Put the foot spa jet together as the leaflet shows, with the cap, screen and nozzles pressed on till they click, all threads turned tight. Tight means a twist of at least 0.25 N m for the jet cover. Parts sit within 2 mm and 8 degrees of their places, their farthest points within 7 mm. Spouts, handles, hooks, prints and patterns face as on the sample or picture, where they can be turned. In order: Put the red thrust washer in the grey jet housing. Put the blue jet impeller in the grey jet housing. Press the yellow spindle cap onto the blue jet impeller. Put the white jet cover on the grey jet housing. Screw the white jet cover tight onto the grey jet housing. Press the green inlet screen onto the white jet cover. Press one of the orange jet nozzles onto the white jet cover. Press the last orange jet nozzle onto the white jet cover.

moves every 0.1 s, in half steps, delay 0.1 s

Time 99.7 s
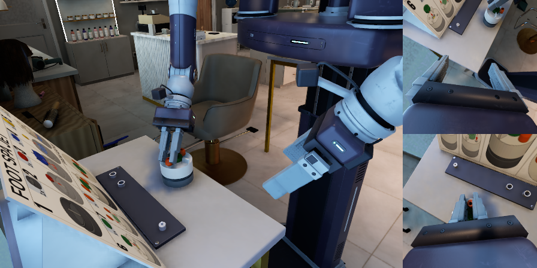C528 R478588383482575437403499526017e499477431 L531563336446577534551498586094e568451331

hold
R501504504
hold
R501506504
R502510506
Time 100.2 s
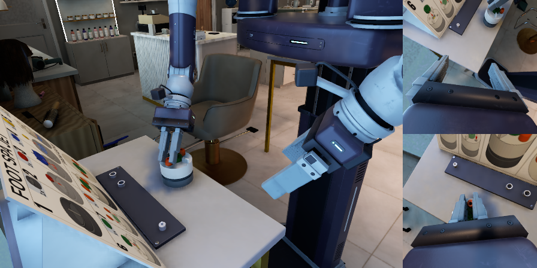C528 R478588383483576437404499526017e499477430 L531563336446577534551498586094e568451331

R502516506
R504520507501500499500
R505526509
R504530510
R504532510
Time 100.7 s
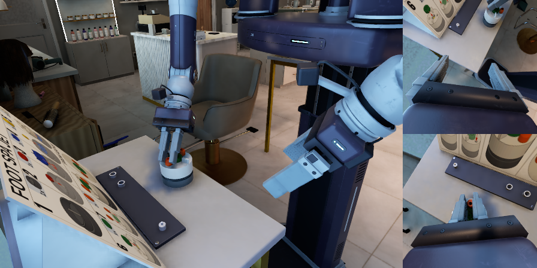C528 R478589383482575436403499526017e499478431 L531563336446577534551498586094e568451331

R505530509
R505522509
R502510506
R501498504
R500496503
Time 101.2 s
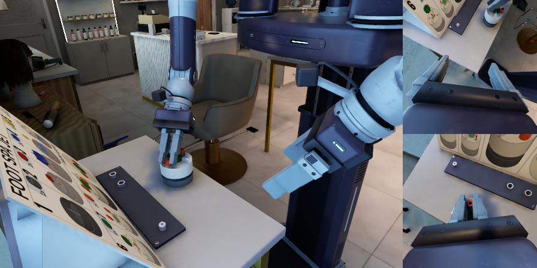C528 R478590383483576437403500526017e499479430 L531563336446577534551498586094e568451331

hold
R503494503
hold
hold
R501498501500500500510
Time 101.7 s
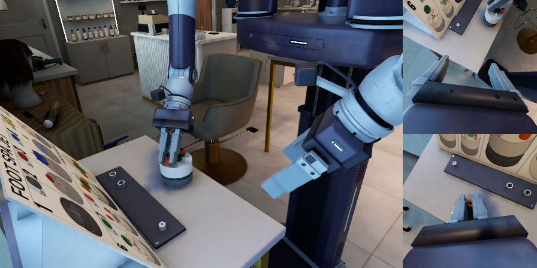C528 R478589383483576438404500526017e499477430 L531563336446577534551498586094e568450331

hold
hold
R501500504
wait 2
R501484501500500500540
R503466503500500500540
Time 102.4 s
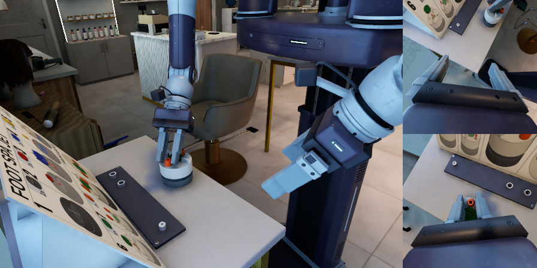C528 R478589383483576438403500526027e499477430 L531563336446577534551498586094e568450331

R501454504500500500540
R504448507500500500528
R507434517
R512424529
R521432545
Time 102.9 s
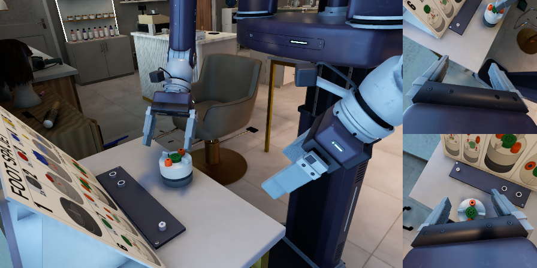C528 R478577385483577438404499526094e502465433 L531563336446577534551498586094e568450331

R528450558
R526476557
R523494547
R514504528
R506504516
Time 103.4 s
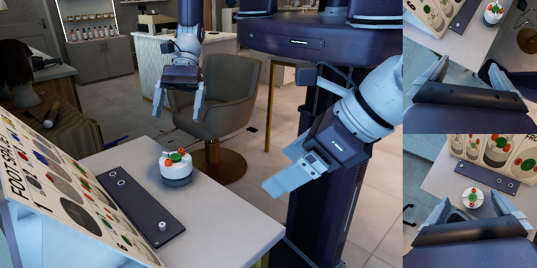C528 R484566397483576438404499526094e506454442 L531563336446577534551498586094e568451331

hold
hold
hold
R501512499500502500460
R502528496500506500460
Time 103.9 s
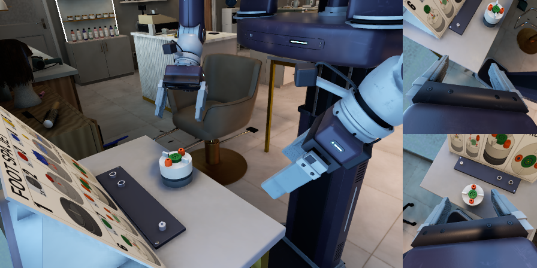C528 R485567399483577438404500526094e506454443 L531563336446577534551498586094e568451331

R501546492500510500460
R499558490500514500469
R499556493499514501500
R500546497499512501500
R501528501
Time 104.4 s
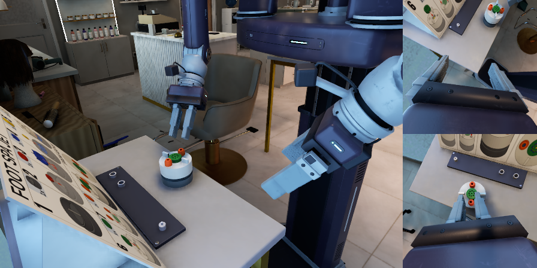C528 R484580396477576440407500536024e505466438 L530563336446577534551498586094e568450331

R500514503500504500500
R500504503
hold
hold
R501498501500500500476
hold
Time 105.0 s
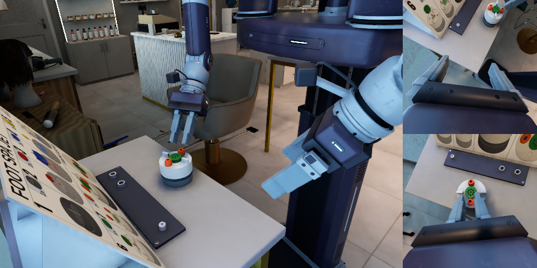C528 R484583396475576440408500538024e505470436 L531563336446577534551498586094e568450331

hold
hold
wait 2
R501504499
R503510497
R503512497
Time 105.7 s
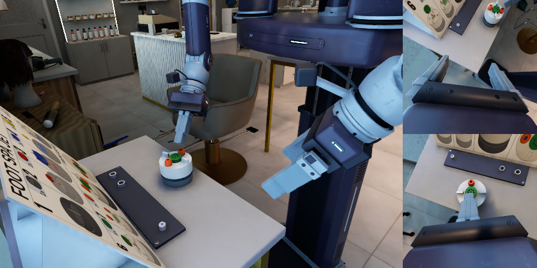C528 R485584396475577441408500538000e505470436 L531563336446577534551498586094e568451331

R501510501
R501510504
R504512507
R506518510
R508522512
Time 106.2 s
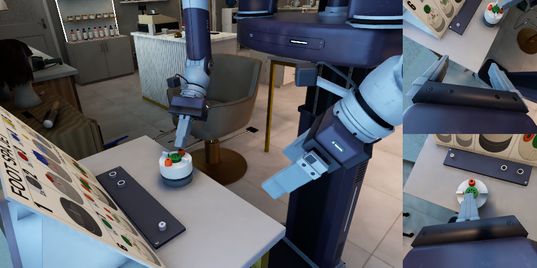C528 R485586395475576440408500538000e505473435 L531563336446577534551498586094e568450331

R508524512
R508528512e489520491
hold
hold
hold
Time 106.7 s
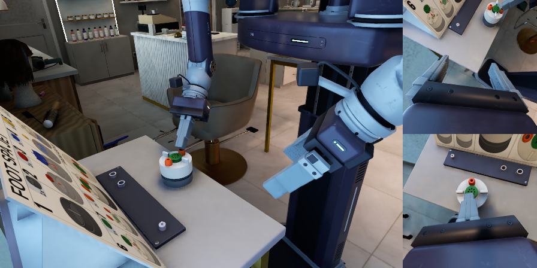C528 R485586396474574438408499538000e503474435 L531563336446577534551498586094e568451331

hold
R507520507
R504510504
R501500501
R500492500
R500482500
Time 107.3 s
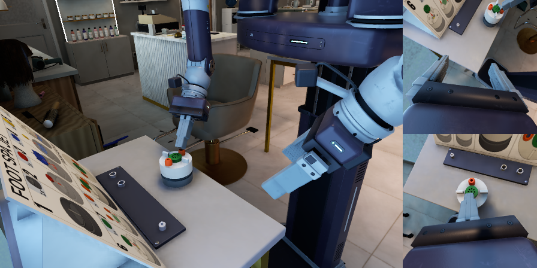C528 R485586396475576440408500538000e504473435 L530563336446577534551498586094e568451331

R501478501
R503486503
hold
hold
hold
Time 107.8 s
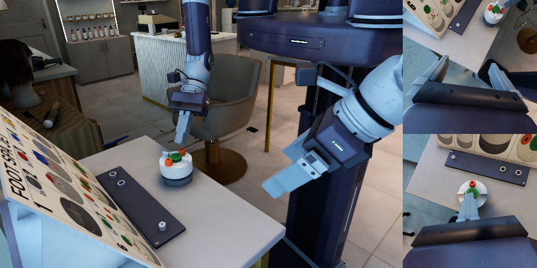C528 R485583395475576440408500538000e504470435 L531563336446577534551498586094e568450331

hold
R503498503500500500530
hold
R500500503
hold
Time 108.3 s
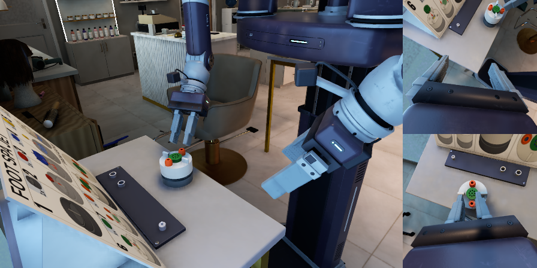C528 R485583395475577441408500538030e504469435 L531563336446577534551498586094e568450331

hold
hold
R509488513500500500540
R515474526500500500540
R519452534499500501540
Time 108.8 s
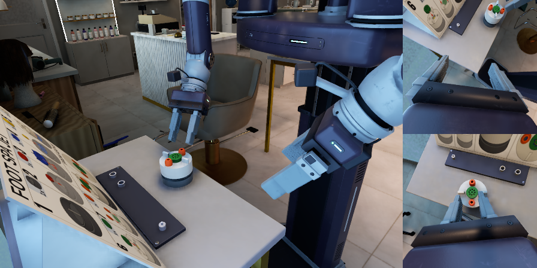C528 R486581397475577441408500538054e505469435 L530563336446577534551498586094e568450331

R520432538499500501526
R522424540
R522426540
R520442535
R519460531
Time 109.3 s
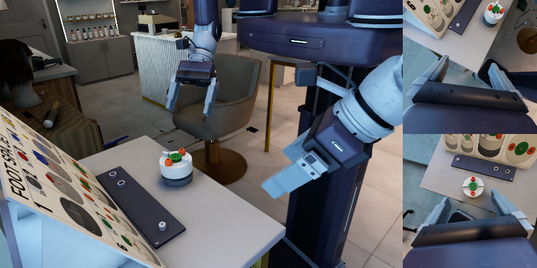C528 R491564407475576440408499538094e510452444 L531563336446577534551498586094e568451331

R511480522
R506492513
hold
hold
hold
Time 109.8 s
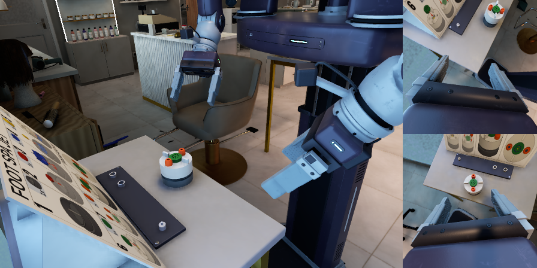C528 R493560410475576440408500538094e512447448 L530563336446577534551498586094e568450331

hold
hold
hold
hold
hold
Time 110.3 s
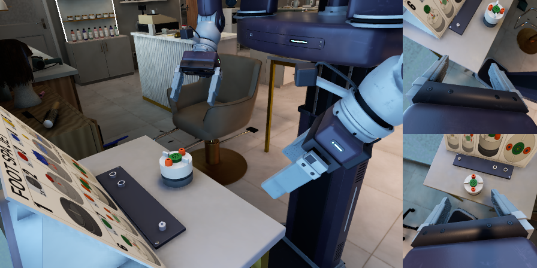C528 R493560410475576440408500538094e512447448 L531563336446577534551498586094e568450331

hold
hold
hold
hold
hold
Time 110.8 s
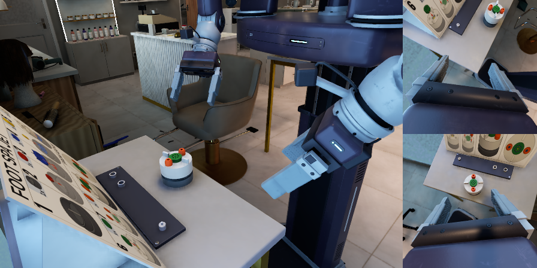C528 R493560410475576440408500538094e512447448 L531563336446577534551498586094e568450331

done
